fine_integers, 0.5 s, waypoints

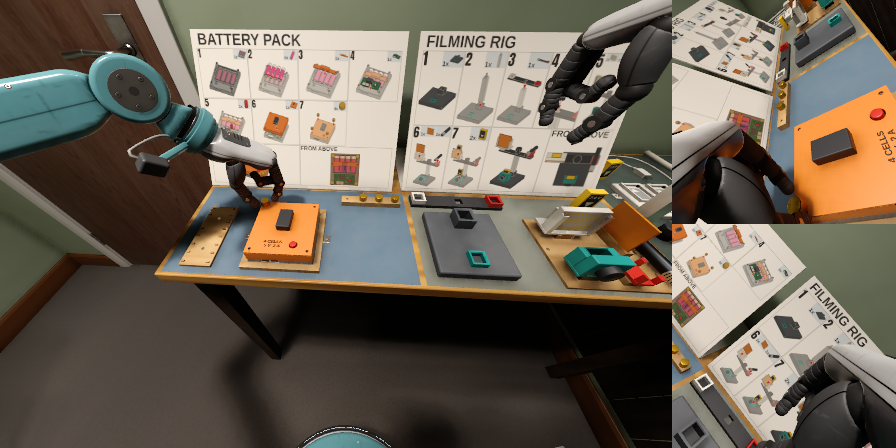R 478 -332 217, 0 0 -100, 100 0 0, 16, tips 15 25 125, 15 69 126, 6 43 74. L 586 72 54, 0 0 -100, -26 97 0, 11, tips 16 -28 124, 16 -65 125, 6 -43 70. Base. Head -9 49. Camera 250 -12 341, 65 -10 -75, -16 -99 0
47813,-33170,21688,22197,22179,-31,1646,1495,2479,12454,1528,6925,12563,630,4326,7414,58564,7241,5374,4152,-31139,37,1071,1584,-2832,12410,1577,-6489,12514,622,-4318,6957,0,0,0,-1556,8491

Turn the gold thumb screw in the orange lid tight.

47789,-33168,21706,22194,22176,-33,1664,1487,2427,12455,1518,6914,12567,617,4357,7372,58631,7322,5347,4169,-31157,-35,476,1465,-3225,12411,1515,-6109,12518,641,-4326,7477,12,3,2,-1569,8486
